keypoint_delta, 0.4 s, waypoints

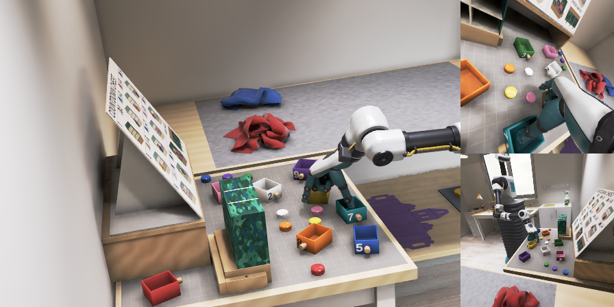R 145 743 1378, 0 100 0, -86 0 51, 72, tips 15 -13 123, 16 105 124, 6 44 74, -10 40 66, -21 39 60. Base. Camera 772, -5 40 92, 99 11 0

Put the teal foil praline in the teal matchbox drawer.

R500476501496500502503499497t500501500i500500500m500500501r500500500l501500500 B500500500
